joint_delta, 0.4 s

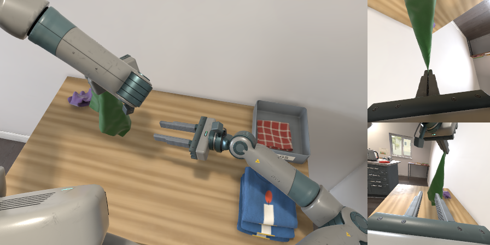R joints 52 45 -64 120 -74 30 -41, 510 28 233, 6 98 -21, 100 -6 0, 41. L joints 133 15 -130 126 75 -107 -30, 594 257 395, 57 75 -34, -80 60 -2, 2. Torso joints 713. Base. Camera 55 -149 961, 57 13 -81, 26 -97 2

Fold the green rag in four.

L511551557405639533472501 B500500500
